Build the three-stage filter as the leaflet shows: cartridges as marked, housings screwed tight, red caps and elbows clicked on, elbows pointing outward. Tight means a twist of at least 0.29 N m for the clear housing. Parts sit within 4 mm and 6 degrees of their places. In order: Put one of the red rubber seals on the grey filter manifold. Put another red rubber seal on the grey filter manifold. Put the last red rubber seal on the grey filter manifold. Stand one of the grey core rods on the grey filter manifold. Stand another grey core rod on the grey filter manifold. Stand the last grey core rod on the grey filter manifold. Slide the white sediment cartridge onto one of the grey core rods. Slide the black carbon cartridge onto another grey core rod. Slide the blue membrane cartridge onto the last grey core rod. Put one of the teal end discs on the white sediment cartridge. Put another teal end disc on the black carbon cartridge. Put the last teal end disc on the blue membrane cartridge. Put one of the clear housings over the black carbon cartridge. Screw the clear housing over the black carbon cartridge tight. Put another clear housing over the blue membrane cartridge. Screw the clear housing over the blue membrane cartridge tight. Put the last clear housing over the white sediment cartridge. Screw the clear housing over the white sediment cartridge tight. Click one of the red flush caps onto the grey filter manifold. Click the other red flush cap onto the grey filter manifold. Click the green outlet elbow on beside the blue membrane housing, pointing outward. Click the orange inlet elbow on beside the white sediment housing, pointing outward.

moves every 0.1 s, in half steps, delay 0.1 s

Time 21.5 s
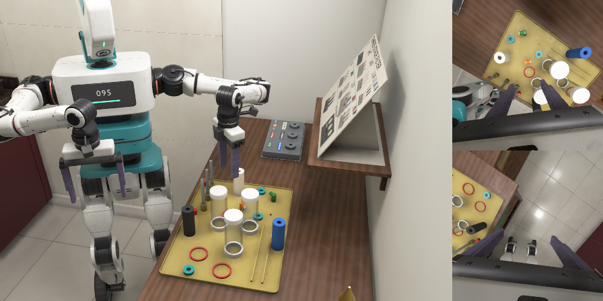C532 R407685483500600500402500481128e339639508 L499698534500600500551500414071e525656600

L500514496498476499500
L501518498500484500500
L501520498500492500500
L501512498
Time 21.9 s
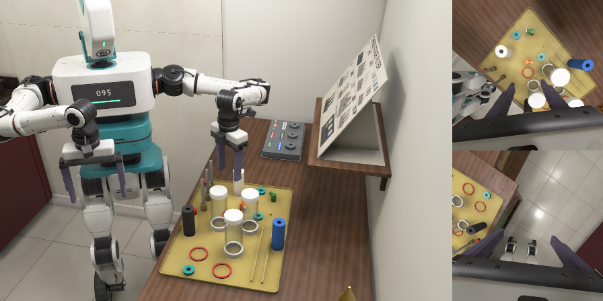C532 R407685483500600500402500481128e339639508 L500701533500600500567500425071e524657600

hold
L500500500500500500500
hold
L500504500
L500516500
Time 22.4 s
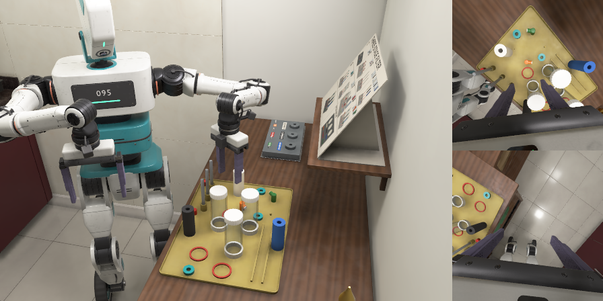C532 R407685483500600500402500481128e339639508 L500703533500600500568500426071e524657601

L501534498499500502500
L501556498
L501574498
L500580500
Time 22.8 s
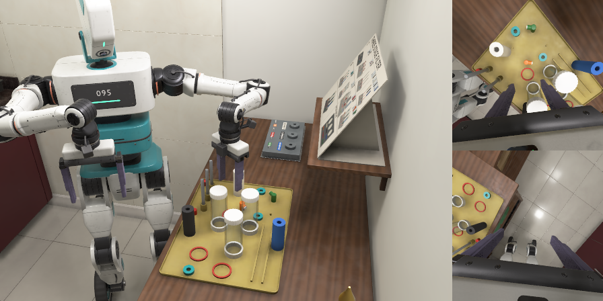C532 R407685483500600500402500481128e339639508 L500712533500600500568500426071e525658603

L500580500500500500500
L500572500
L500564500
L500556500
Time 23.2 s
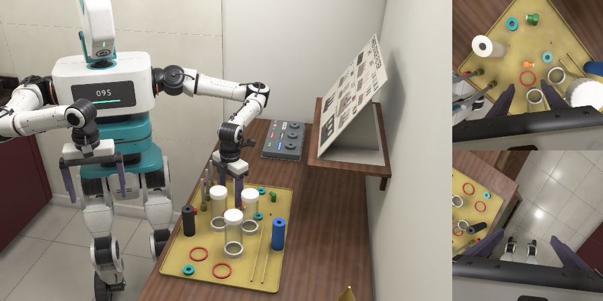C532 R407685483500600500402500481128e339639508 L500729533500600500568500426071e524661604

L500546500
L500534500
L501522498
L500512500
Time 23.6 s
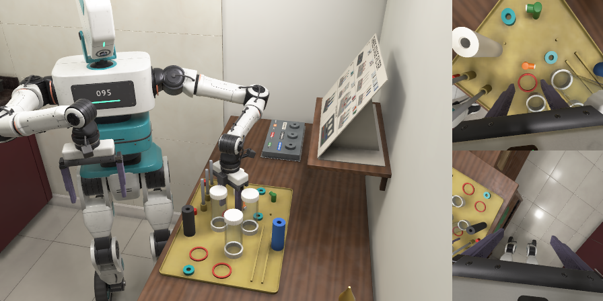C532 R407685483500600500402500481128e339639508 L500739533500600500568500426071e524664604

hold
hold
hold
L499510497
L499520497e500500496
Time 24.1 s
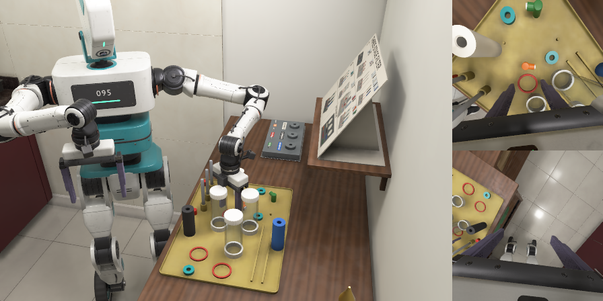C532 R407685483500600500402500481128e339639508 L500740533500600500568500426071e523664604

L500522500
L502514501
L499508502
hold
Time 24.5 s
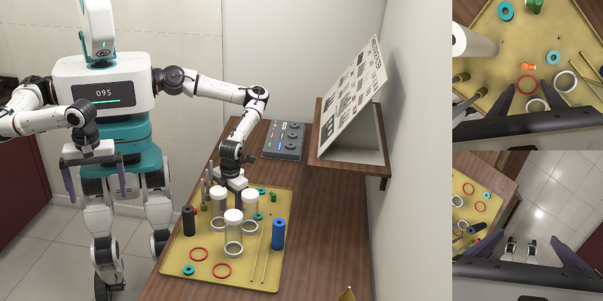C532 R407685483500600500402500481128e339639508 L500744533500600500568500426071e523665603

hold
L500500500500500500475
hold
hold
hold
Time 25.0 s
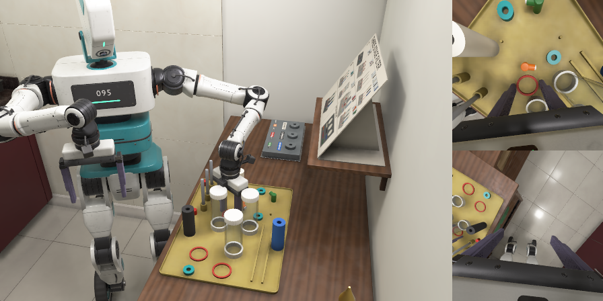C532 R407685483500600500402500481128e339639508 L500744533500600500568500426058e523665603

hold
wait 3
L500480500
L500454500
L500426500
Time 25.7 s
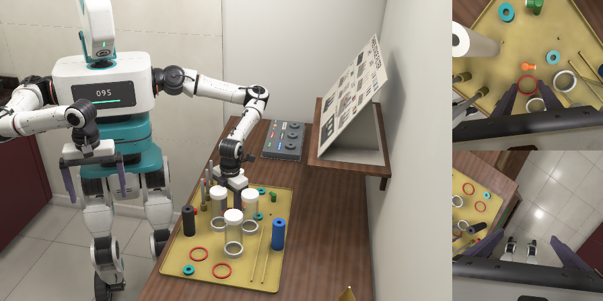C532 R407685483500600500402500481128e339639508 L500741533500600500568500426058e523664604

L500406500
L501396503
L507396510
L522406528
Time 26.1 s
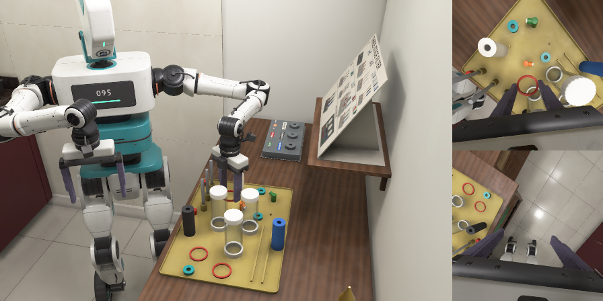C532 R407685483500600500402500481128e339639508 L500720533500600499568500426058e524659604

L537418548500502500500
L551440566500504500500
L560464579
L563482587502502501500e477426602
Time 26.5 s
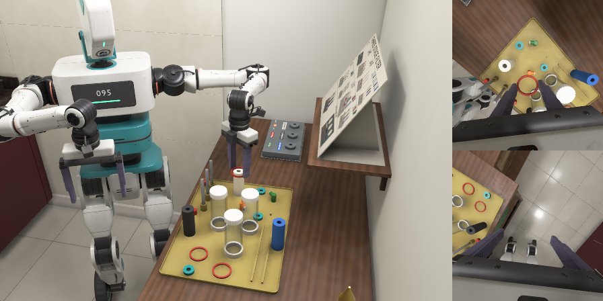C532 R407685483500600500402500481128e339639508 L509704545500600499566499425058e525648616

L562492589502504501500
L560502590
L559508591501502498500
L558510593501504498500
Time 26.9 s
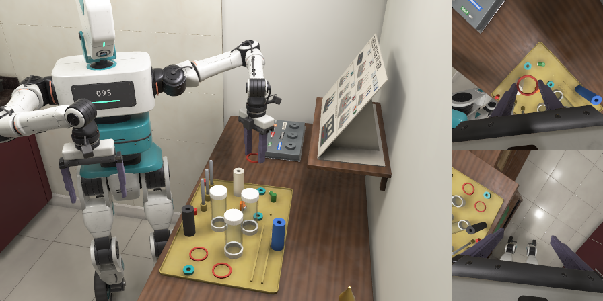C532 R407685483500600500402500481128e339639508 L525703567500600499565500424058e515629642

L556510592
L555510594502502501500
L555510594500504500500e460492548
L553510595
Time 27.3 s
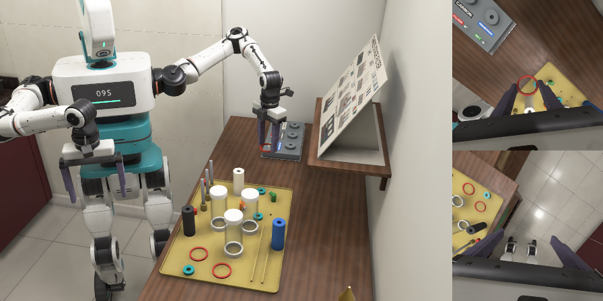C532 R407685483500600500402500481128e339639508 L536705586499600499563500422058e507624652

L550510596501504498500
L547510597503504499500
L545510598
L545512598501502498500
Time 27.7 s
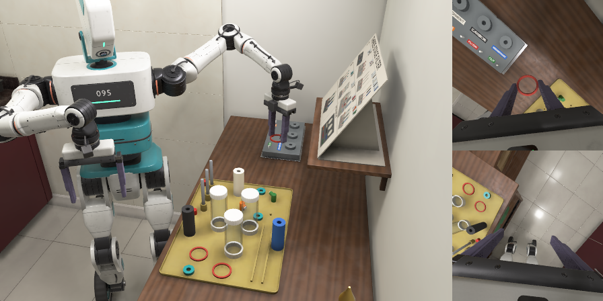C532 R407685483500600500402500481128e339639508 L548708610499600499561500421058e497623663

L544512600501504498500
L541510601502504501500
L539510600
L539510602501504498500
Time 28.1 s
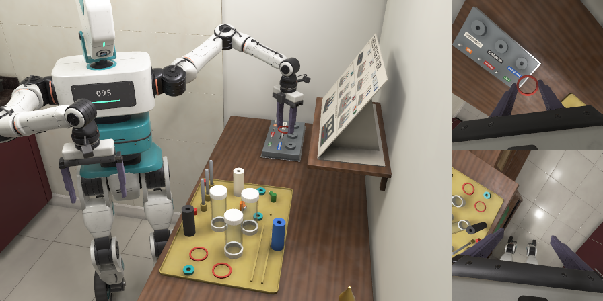C532 R407685483500600500402500481128e339639508 L556710629499600499559500419058e494625666

L537510601
L534512602503502499500
L533514604503504499500
L532518603
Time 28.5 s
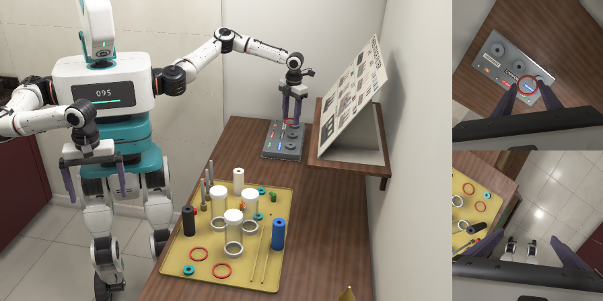C532 R407685483500600500402500481128e339639508 L565713655499600499556499417058e493631669

L530524602503502499500
L527532599503504499500
L526542591
L520550571
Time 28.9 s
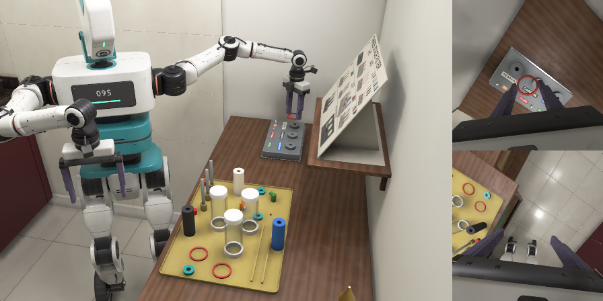C532 R407685483500600500402500481128e339639508 L571719675499600499555499416058e497637667

L515552549503502499500
L508544526
L505534509
L502518501
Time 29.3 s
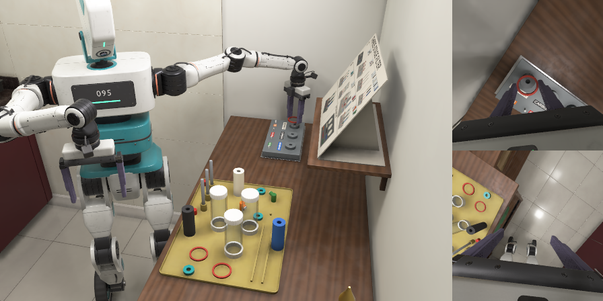C532 R407685483500600500402500481128e339639508 L573729684500600499554500416058e502647663

hold
hold
hold
hold
L503502499
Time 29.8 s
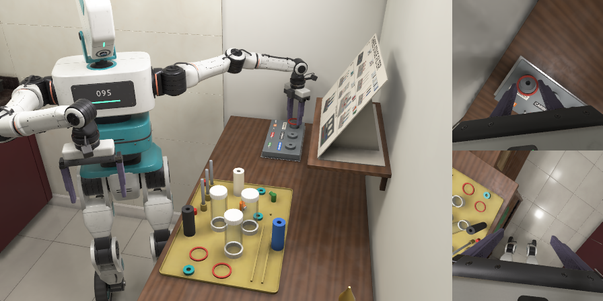C532 R407685483500600500402500481128e339639508 L573731684500600500554500416058e503649663

L504504500
L504508500
L503510499
L500512500
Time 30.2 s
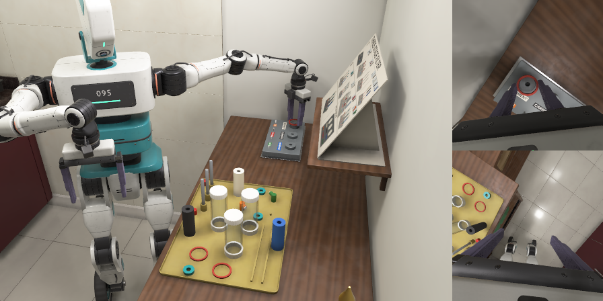C532 R407685483500600500402500481128e339639508 L574732684500600500554500416058e504650662

L500512500
L500510500
L500510500
L500512500
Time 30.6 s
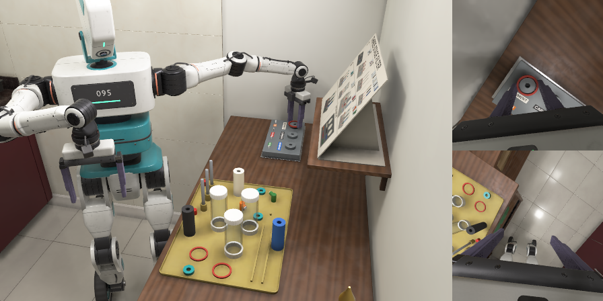C532 R407685483500600500402500481128e339639508 L574735684500600500554500416058e504652661

L500512500
L500508500
L500506500500500500514
L500504500500500500511
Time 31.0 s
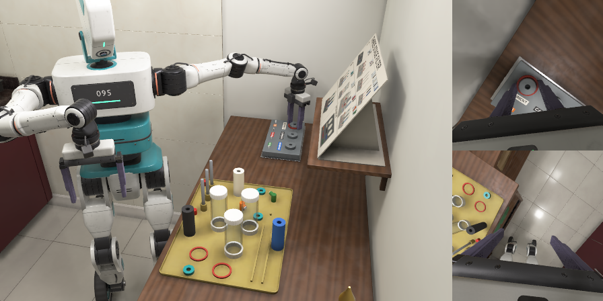C532 R407685483500600500402500481128e339639508 L574737684500600500554500416058e504653661

hold
hold
hold
hold
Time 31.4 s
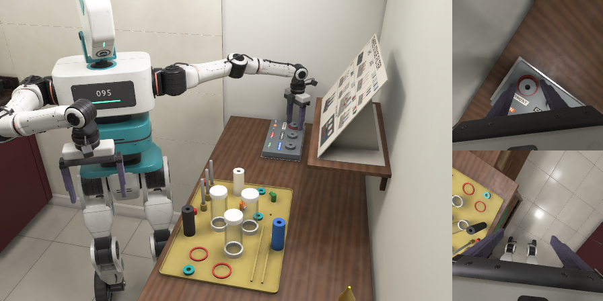C532 R407685483500600500402500481128e339639508 L574737684500600500554500416069e504653661

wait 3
Le496518503
Le494528504
L500500500e495526502
Le498524499
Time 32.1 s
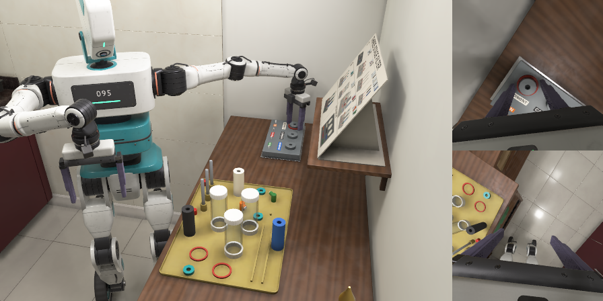C532 R407685483500600500402500481128e339639508 L574737684500600500554500416069e504656661

Le497526496
Le498528495
Le501526494
Le501522494
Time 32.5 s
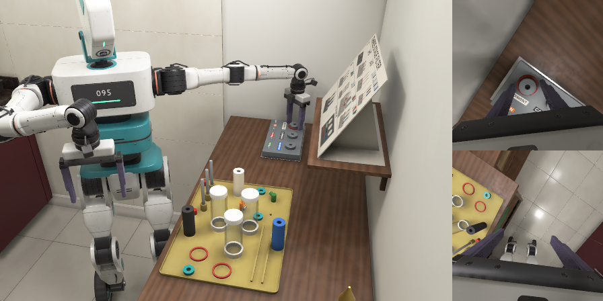C532 R407685483500600500402500481128e339639508 L574737684500600500554500416069e503662660

hold
hold
hold
L499480497
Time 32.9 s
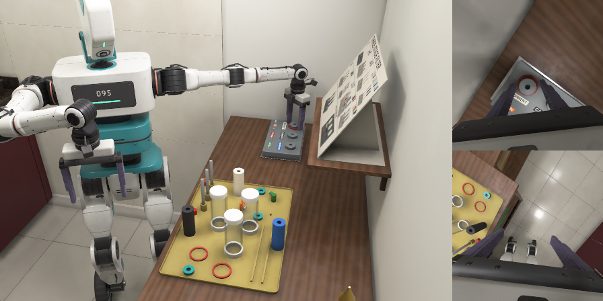C532 R407685483500600500402500481128e339639508 L574737684500600500554500416069e503665660

L498460490
L490446469
L482440443
L476446423
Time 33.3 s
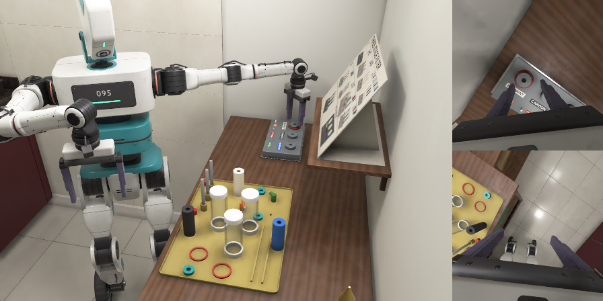C532 R407685483500600500402500481128e340639508 L572728679500600500554500416069e500663663

L472458410
L470466404
L469472402497500501509e485492513
L467480401e488468516
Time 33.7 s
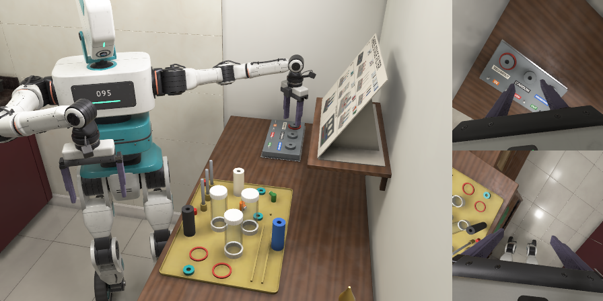C532 R407685483500600500402500481128e340639508 L566718659501600501554500416069e493665668

L465484400e494462513
L463486399e503474504
L463486399e511482496
L463486399e517472492
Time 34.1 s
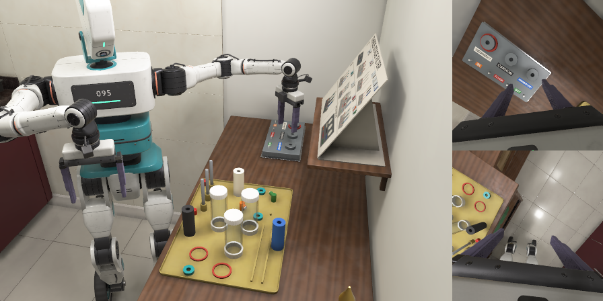C532 R407685483500600500402500481128e339639508 L558714638501600501554500416078e492659671

L461486398e521476488
L461486400
L460486402
L459484404
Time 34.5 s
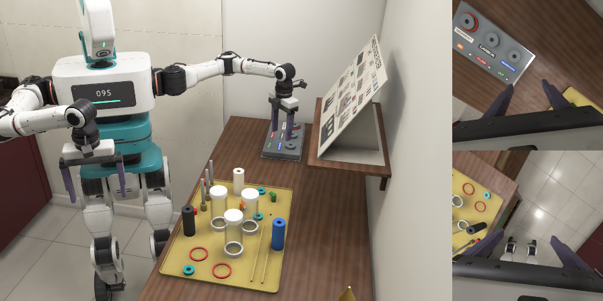C532 R407685483500600500402500481128e339639508 L550711616501600500554500416078e496654669

L459484404e536476470
L459484404
L456486405
L456486405
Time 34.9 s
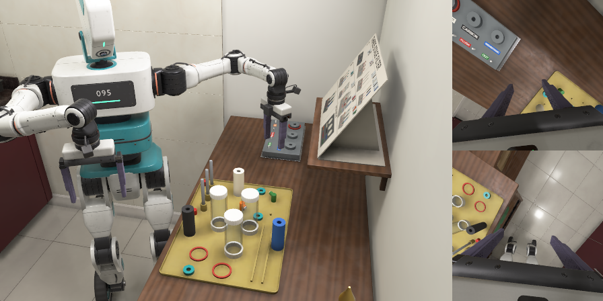C532 R407685483500600500402500481128e339639508 L540707594500600500554500416078e504650661

L456484405
L455484406
L453484407
L453484407
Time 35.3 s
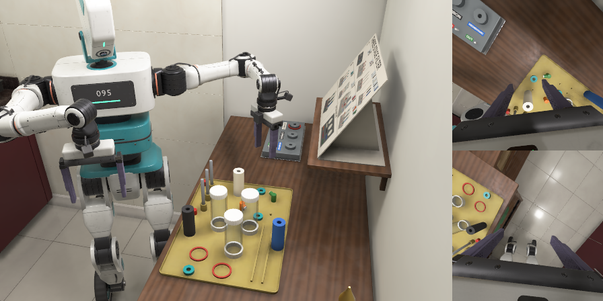C532 R407685483500600500402500481128e339639508 L530704573500600500554500416078e514648648

L453486407
L450486408
L450484408
L449484410
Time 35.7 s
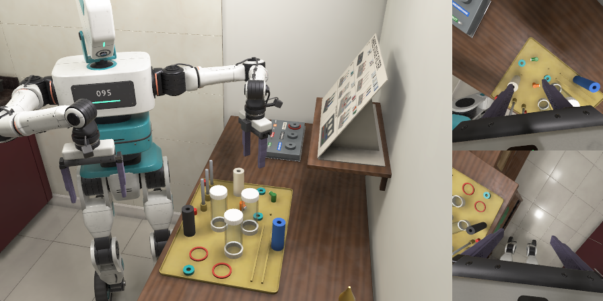C532 R407685483500600500402500481128e339639508 L519701553500600500554500416078e522647629

L447484409
L447484409e504490402
L449484410e496484403
L447486411
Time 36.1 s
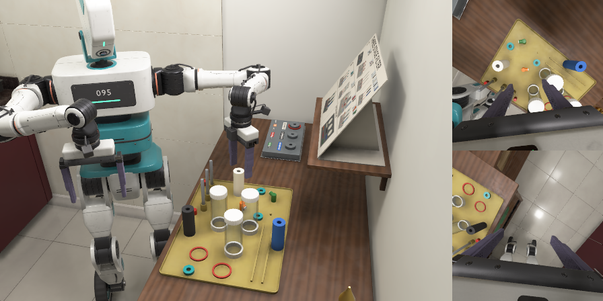C532 R407685483500600500402500481128e339639508 L507697533500600500554500416078e525645607

L446486413
L444486412
L444486412
L441492413
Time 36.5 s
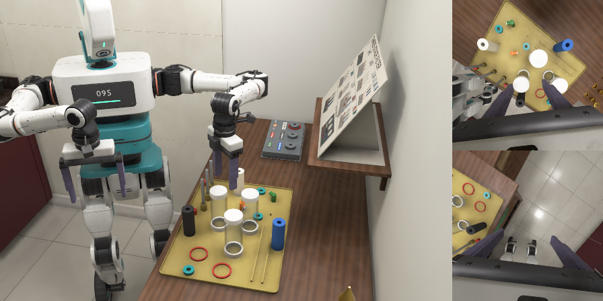C532 R407685483500600500402500481128e339639508 L495694513500600500554501416078e522642584

L441498413
L442506416e453490421
L444518421e451496429
L456532438e458506443
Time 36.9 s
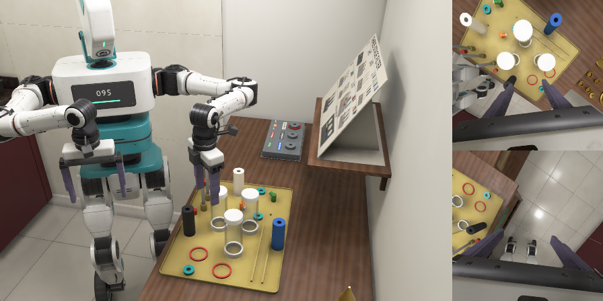C532 R407685483500600500402500481128e339639508 L482694494500600501554501416078e512640564

L471544458e472514465
L487540476
L495530491
L498518499
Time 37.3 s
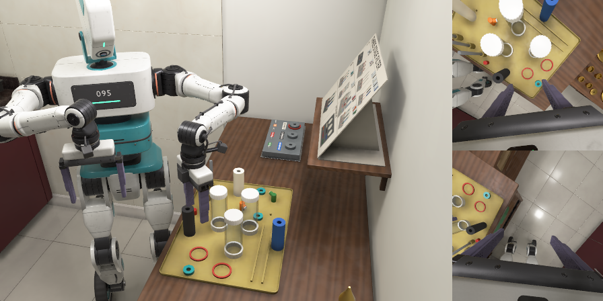C532 R407685483500600500402500481128e339639508 L476702486500600500554500416078e504643555

hold
hold
hold
L498516499
L496538498
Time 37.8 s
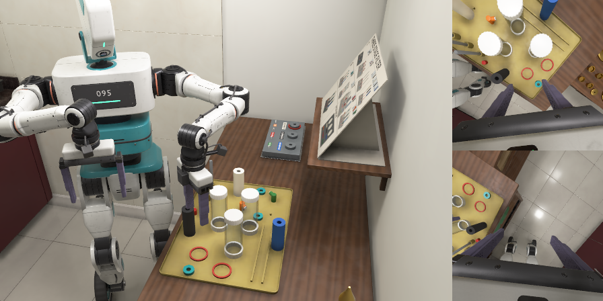C532 R407685483500600500402500481128e339639508 L476704486500600500554500416078e505644555

L497562501
L497580501
L500588500
L500588500e496534498
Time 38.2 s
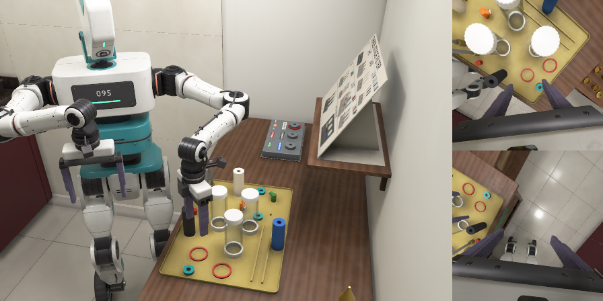C532 R407685483500600500402500481128e339639508 L475717486500600500554500416078e505650555

L500580500e496524498
L500568500e494526495
L500558500
L500552500
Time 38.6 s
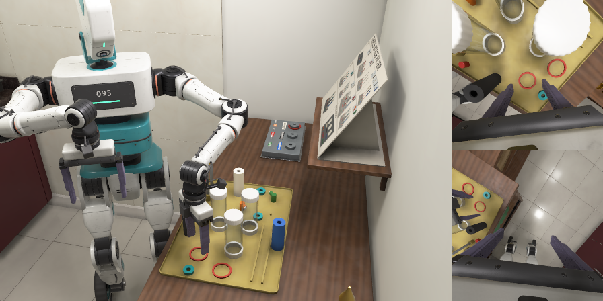C532 R407685483500600500402500481128e339639508 L475734486500600500554500416078e504656555

L500540500
L500524500
L500512500
hold
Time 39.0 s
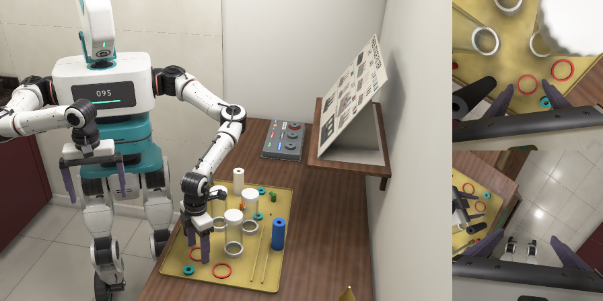C532 R407685483500600500402500481128e339639508 L475744486500600500554500416078e503661555

hold
L500498500500500500468
hold
L500500500
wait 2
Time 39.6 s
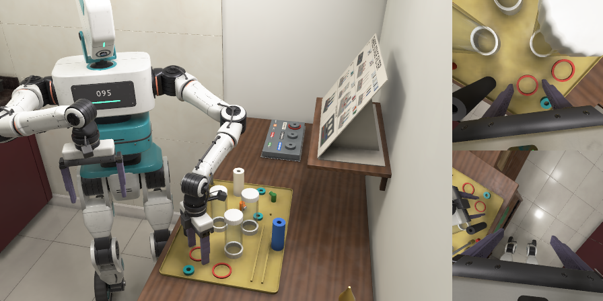C532 R407685483500600500402500481128e339639508 L475744486500600500554500416078e503661555

hold
hold
hold
L500480500
L500456500
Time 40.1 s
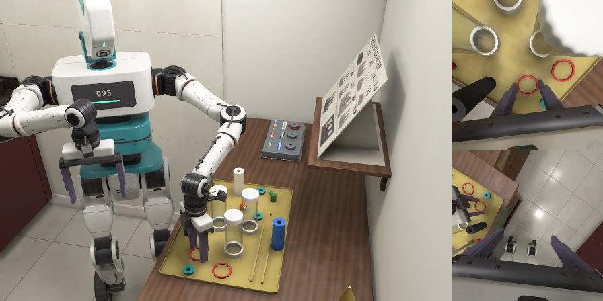C532 R407685483500600500402500481128e339639508 L475744486500600500554500416058e503660555

L501428498
L500408500e508458502
L501396503e509450504
L504394506e507452503
